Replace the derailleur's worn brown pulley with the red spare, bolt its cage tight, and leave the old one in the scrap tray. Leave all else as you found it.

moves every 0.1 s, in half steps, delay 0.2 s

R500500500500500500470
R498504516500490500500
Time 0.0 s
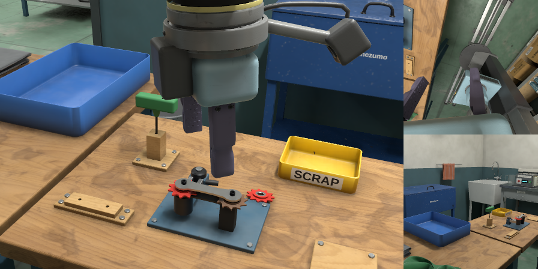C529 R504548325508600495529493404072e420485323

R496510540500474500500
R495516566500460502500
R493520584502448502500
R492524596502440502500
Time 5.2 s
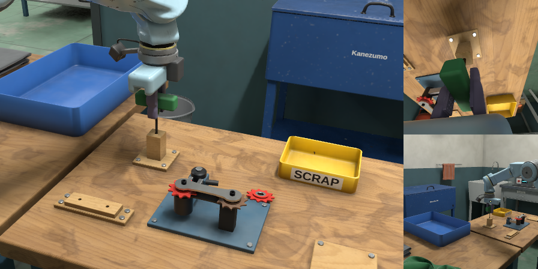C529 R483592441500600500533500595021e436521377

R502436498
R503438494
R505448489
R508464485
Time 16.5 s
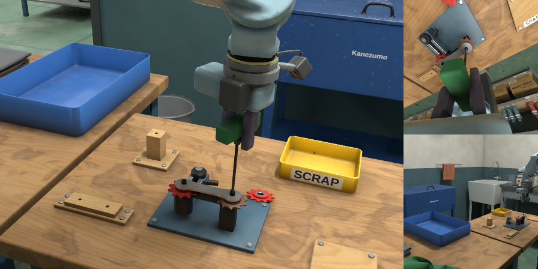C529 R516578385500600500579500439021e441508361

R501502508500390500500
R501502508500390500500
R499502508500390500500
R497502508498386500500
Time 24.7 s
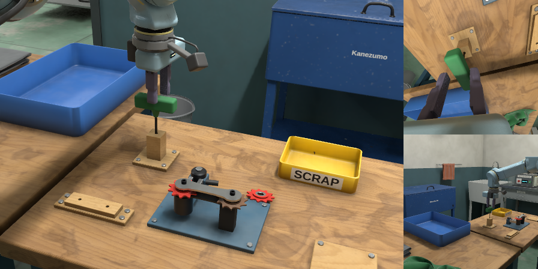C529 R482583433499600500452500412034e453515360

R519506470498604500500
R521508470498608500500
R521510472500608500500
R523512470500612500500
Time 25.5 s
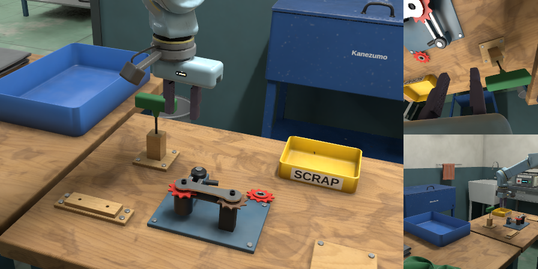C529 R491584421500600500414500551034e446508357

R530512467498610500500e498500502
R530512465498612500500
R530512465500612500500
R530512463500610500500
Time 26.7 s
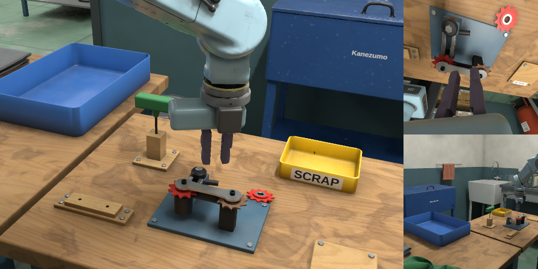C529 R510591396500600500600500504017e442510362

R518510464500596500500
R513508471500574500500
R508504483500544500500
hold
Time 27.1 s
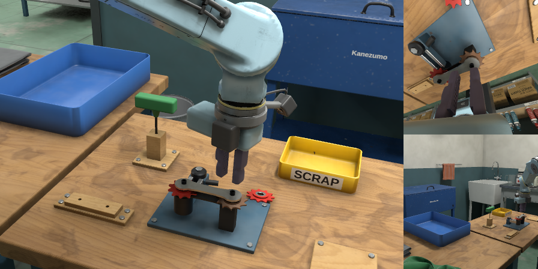C529 R515594387500600500575500434017e441513366

R500500500
hold
hold
R500504500500500500500
R500510500
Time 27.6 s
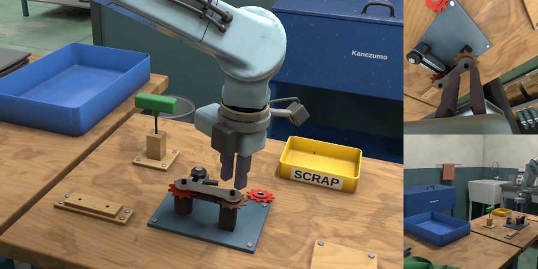C529 R515594386500600500565500424017e441514368

R500516500
R498516500
R498514500
R498514502
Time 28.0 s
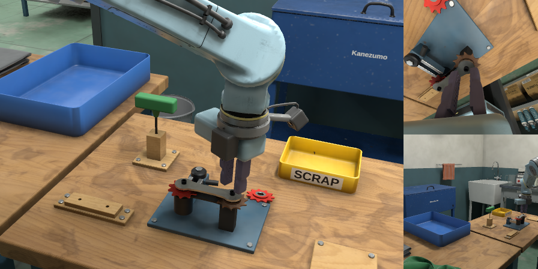C529 R515596386500600500565500424017e441515368

R500510502
R498504504500500500483
hold
hold
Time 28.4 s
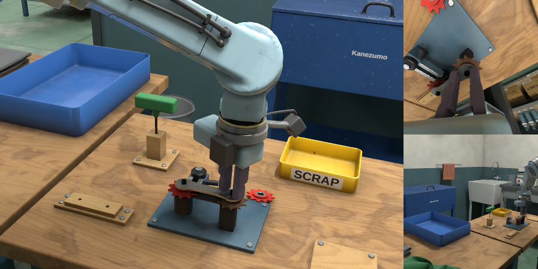C529 R515599386500600500565500424017e442516369

hold
hold
hold
R500500500500496500500
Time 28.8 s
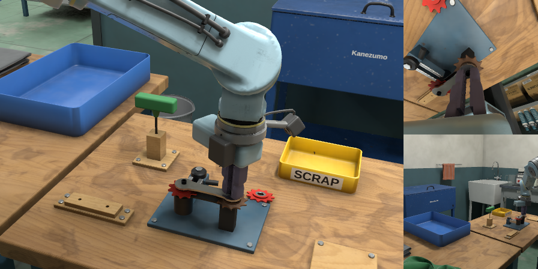C529 R515599386500600500565500424007e442516369

R502500500500460500500e510488481
R502500502500412500500
R502500502500390500500
R502500504500384500500
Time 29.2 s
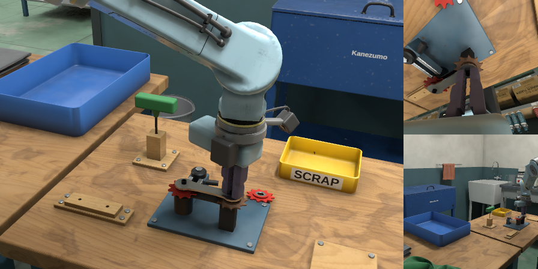C529 R515599387500600500581500441007e443514368

R502500504500384500500
R500500504500382500500
R500500504500382500500
R498500504500384500500
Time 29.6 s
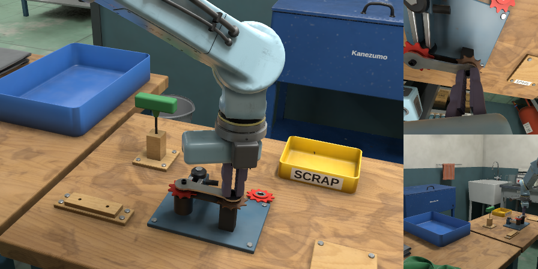C529 R515599387500600500597500525007e447511360

R498500502500386500500
R498500502500382500500
R498500502500384500500
R496500500500384500500
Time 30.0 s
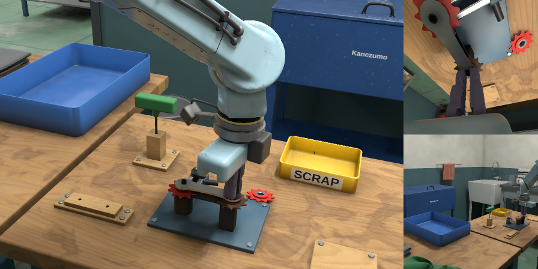C529 R514599388500600500541500591007e452509353

R496500500500386500500
R496498500502388500500
R496498498502388500500
R498498498500390500500e522500466
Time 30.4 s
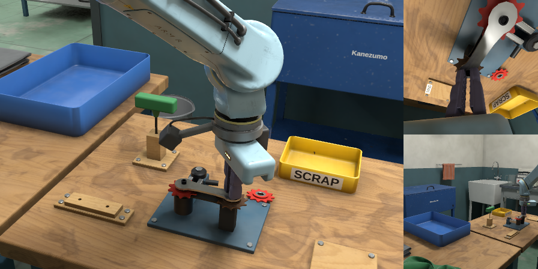C529 R514599388500600500455500589007e456508347

R498498498500388500500
R498498496500390500500
R498498496502388500500
R500498496502386500500
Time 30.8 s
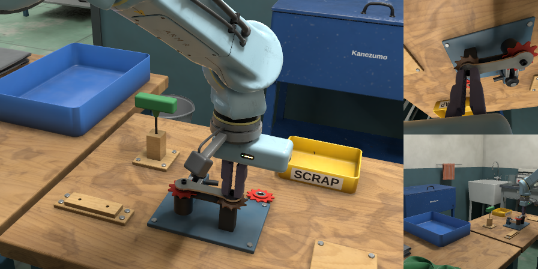C529 R513599387500600500403500525007e461508340

R500498496500390500500
R500498496500392500500
R502498496502396500500
R502498498502394500500
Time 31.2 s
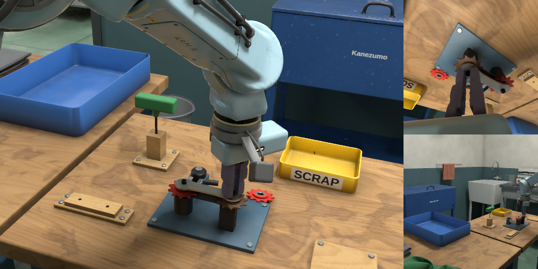C529 R513599387500600500417500444007e465509334

R502498498500402500500
R502498498500438500500
hold
hold
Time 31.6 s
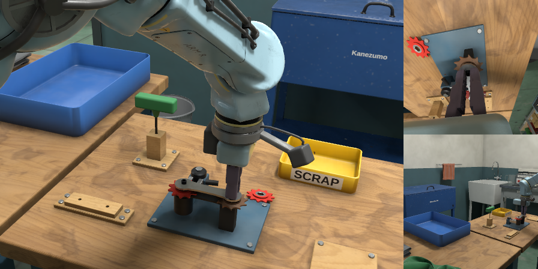C529 R514599386500600500477500403007e469511329

hold
R500498498500500500510
R500500498500500500509
hold
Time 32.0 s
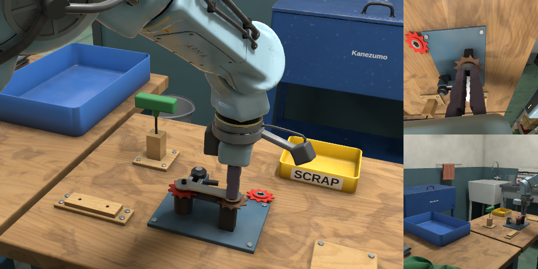C529 R514599386500600500481500402007e469511329

hold
R498500500500524500500
R496500500500568500500
R494500501500596500500
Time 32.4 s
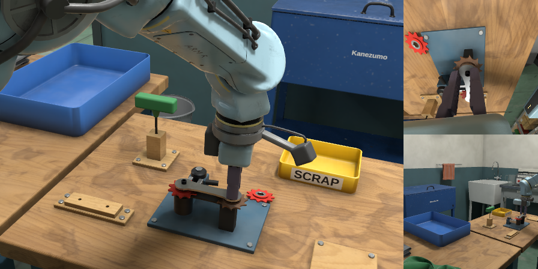C529 R514599386500600500478500402016e469511328

R494500503500606500500e482492518
R496500504500606500500
R498500504500610500500
R497498508500612500500
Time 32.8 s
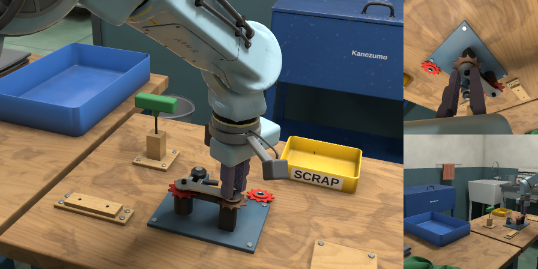C529 R513599386500600500420500440016e466509332

R499498506500612500500
R501500506498612500500
R503500506498612500500
R503502506500610500500
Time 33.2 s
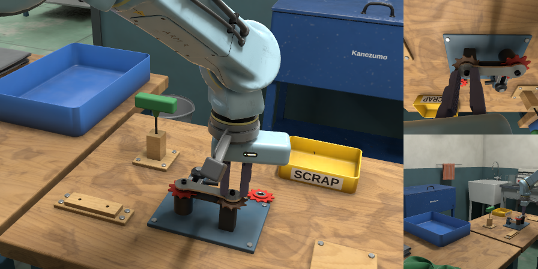C529 R513599387500600500402500521016e461508338

R504500502500610500500
R504500502500612500500
R506500503500614500500
R506500501500616502500
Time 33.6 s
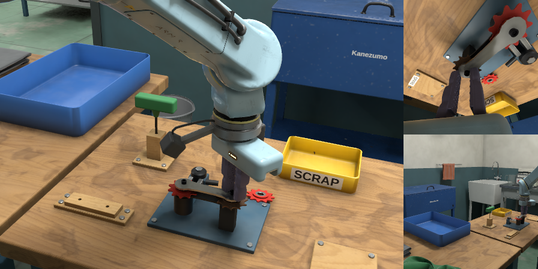C529 R513599388500600500451500587016e457508344

R506500501500618502500
R506500499500618500500e487506525
R506500497500618500500
R505500494500618500500
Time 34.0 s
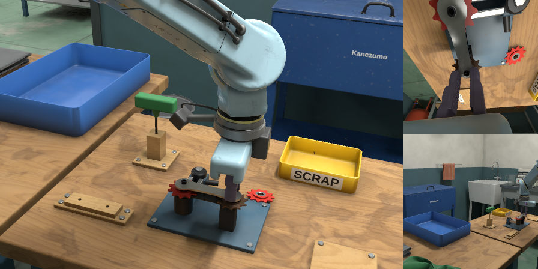C529 R515599389500600500536500593016e453509351

R502500496498616500500
R503502494500616500500
R501500494500616500500
R499500492500616500500
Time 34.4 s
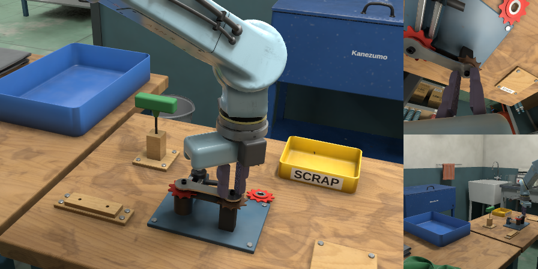C529 R515599388500600500596500529016e449511358

R499502494500616500500
R499500494500616500500
R496500498500582500500
R496500502500532500484
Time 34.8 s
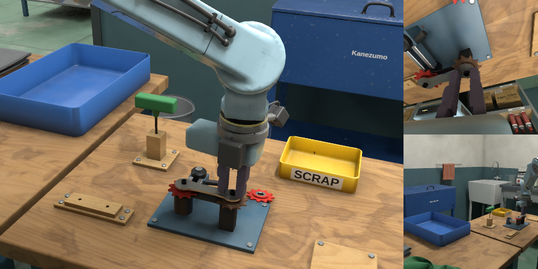C529 R516599386500600500582500443016e444513365

hold
hold
hold
R500500500
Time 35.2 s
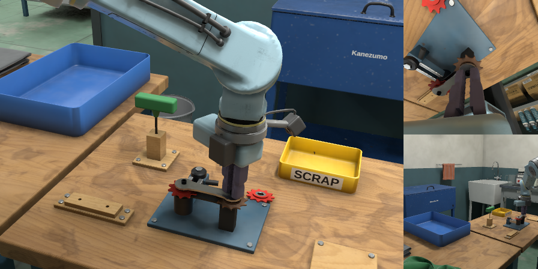C529 R515599386500600500565500424008e442515369

hold
R500500500500498500500
R502500500500464500500
R502500502500416500500
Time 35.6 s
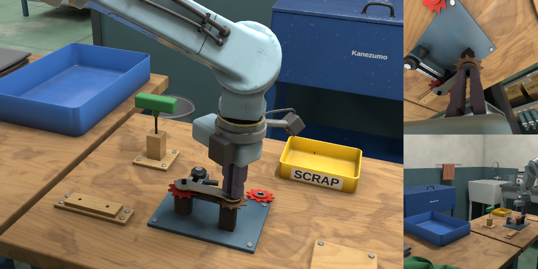C529 R515599386500600500565500424007e442515369

R502500502500392500500
R502500502500384500500
R502500504500382500500
R500500504500384500500
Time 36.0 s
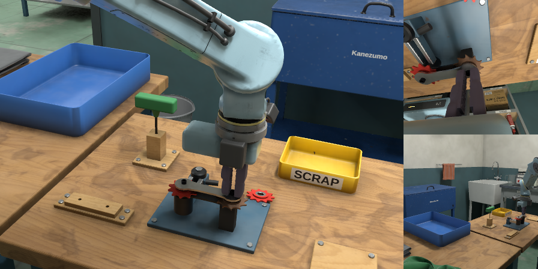C529 R515599387500600500598500479007e444513364

R500500504500384500500
R500500504500384500500e526490463
R498500504500384500500
R498500502500386500500
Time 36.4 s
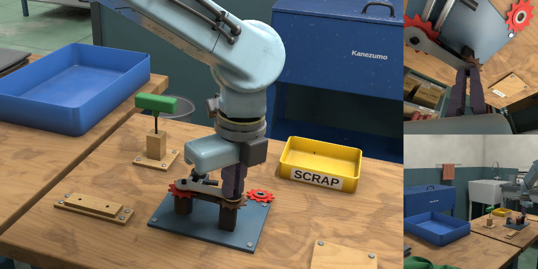C529 R515599388500600500577500564007e449510357

R498500502500382500500
R498500502500384500500
R498500500500386500500
R498500500502388500500
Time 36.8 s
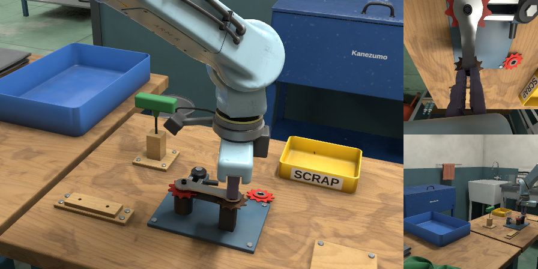C529 R514599388500600500499500600007e454508349

R498500500502388500500
R498500500500388500500
R498500498500388500500
R498500498502390500500
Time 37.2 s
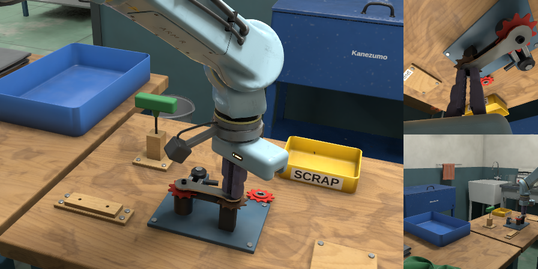C529 R513599388500600500423500564007e458508343

R500500498502386500500
R500500498502388500500
R500500498502388500500
R502500498502390500500
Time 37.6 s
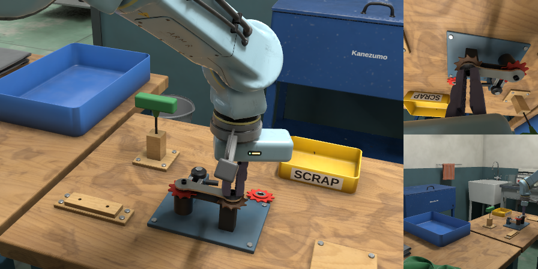C529 R513599387500600499401500485007e462508337

R502500498502392500500e525510471
R502500498502394500500
R502500498500400500500
R502500500500438500500
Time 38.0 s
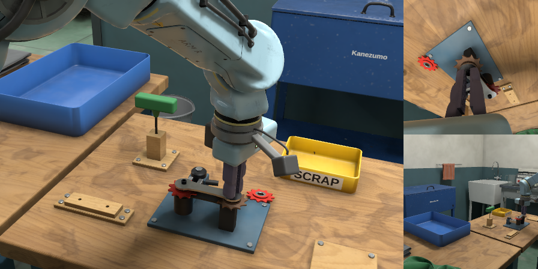C529 R514599386500600500445500416007e467510331

R500500500500478500500
hold
hold
R500500500500502500510
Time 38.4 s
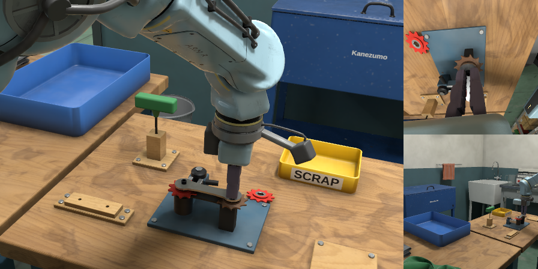C529 R514599386500600500481500402007e469511328

R498500498500508500509
R496500498500544500500
R496500500500586500500
R496500502500606500500
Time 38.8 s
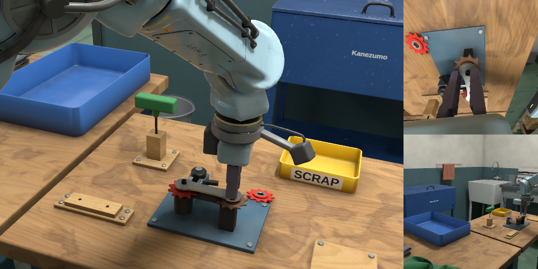C529 R514599386500600500475500403016e469511328

R496500504500608500500
R495500506500608500500
R497500506500608500500
R499500506500610500500e483496522
